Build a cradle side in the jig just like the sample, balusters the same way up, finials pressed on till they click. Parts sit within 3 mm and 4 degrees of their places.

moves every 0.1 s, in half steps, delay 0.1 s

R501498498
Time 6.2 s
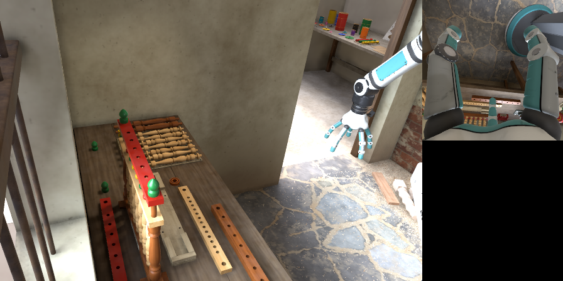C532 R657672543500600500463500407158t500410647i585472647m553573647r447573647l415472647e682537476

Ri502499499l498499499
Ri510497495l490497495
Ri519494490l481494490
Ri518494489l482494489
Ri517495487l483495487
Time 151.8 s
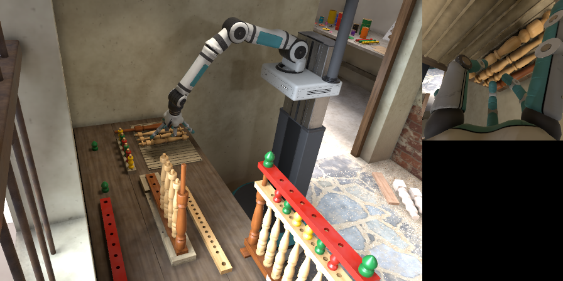C532 R467726640486593534465464586039t500472647i613463629m516522647r484522647l389464631e539591644

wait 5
R502498501
hold
hold
hold
R500506504
R498516508
R498528513501498498500
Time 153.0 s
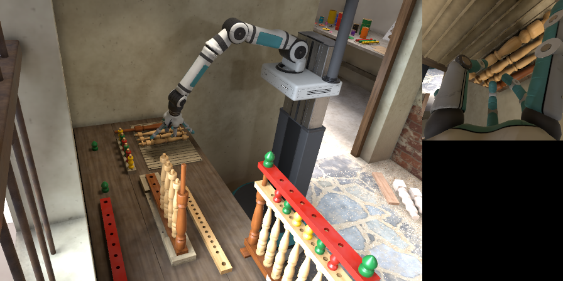C532 R467727640486593534465464586039t500472647i613463629m516522647r484522647l389464631e539591644

R497536516
R497542516
R495538515
R497534516
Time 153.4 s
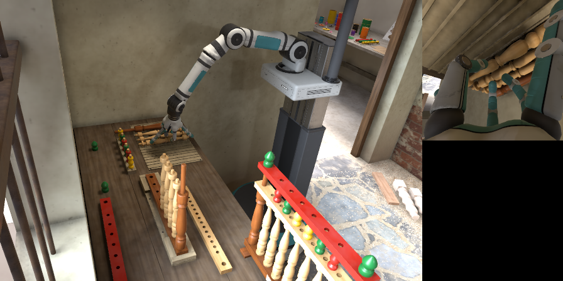C532 R466736642486593534464463586039t500472647i613463629m516522647r484522647l389464631e537598645

R496528513
R497520510
R499512506
hold
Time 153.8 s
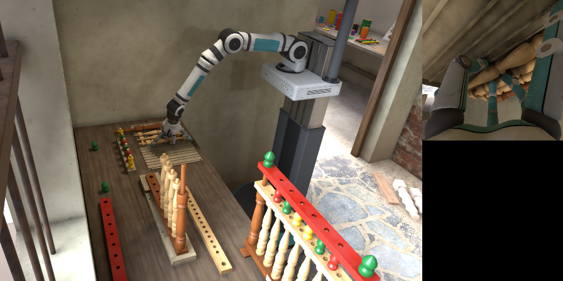C532 R465741645486593534464463586039t500472647i613463629m516522647r484522647l389464631e535604646

hold
Rt500501500m499498500r501498500l498499498
Rt500505500m497496500r503496500
Rt500508500m495493500r505493500
Rt500510500m494491500r506491500
Rt500503498m498497498r502497498
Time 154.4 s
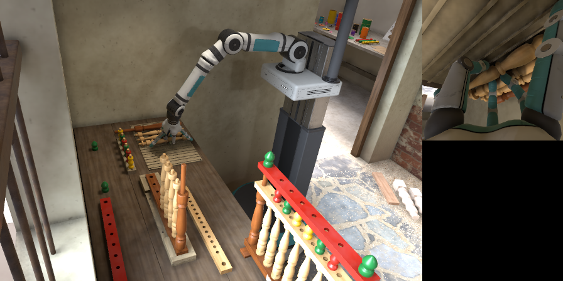C532 R465742645486593534464464586030t500477647i613463629m514519647r486519647l389464631e535604646

Rt500515491i498501502m492489492r508488492l501500500
Rt500527481i495502505m486480484r514480484l503501503
Rt500532477i493503507m484477482r516477482l506502505
Ri493502506m488479484r513478483l506502504
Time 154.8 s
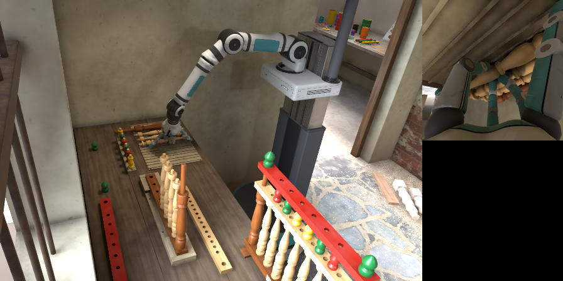C532 R465742645486593534464464586021t500479646i611464631m509515645r490515645l392465633e535604646

Rt500532476i493502506m491479486r509479485l505502504
Ri495501504m492479486l506502504
Rt500532477i496501503r508478486l506502504
hold
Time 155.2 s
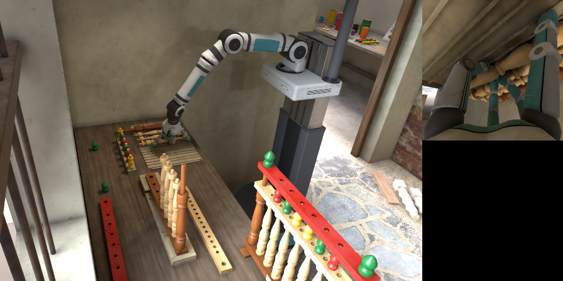C532 R466742644486593534464464586019t500479646i603467638m507514644r493515644l398467638e535604646

Rm493478486r507477486l505501503
R502490501m494478487l505501503
R504480497498498499500
R504462491t500532476m495477486r506476485
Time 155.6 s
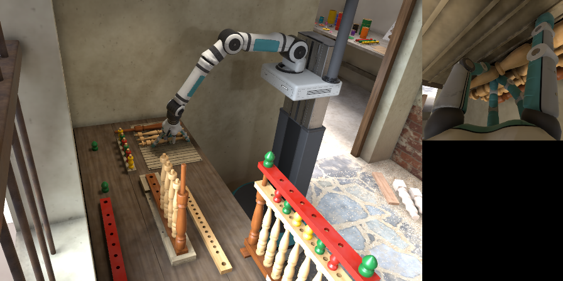C532 R466741644486593534464464586019t500480646i601467640m507514644r493515644l404469642e535604646

R506450483500498500500
R502450468505488503500i499500501r505476485
R498456454509476504500
R496464449513470504500m496476486r504476486
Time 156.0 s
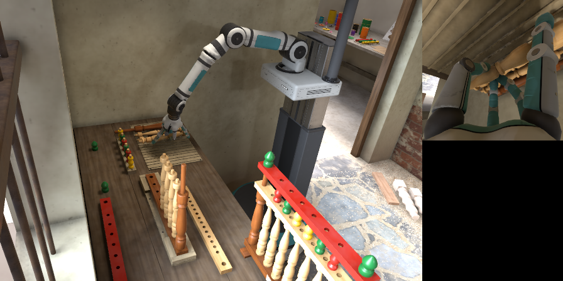C532 R466733640484593534460463584019t500480646i600467640m508514644r493515644l407469644e537596644

R493470450515466505500
R491472449515466505500m497476487r503476486
R491472451514466507500
R491472454514466507500m498476487r502475487
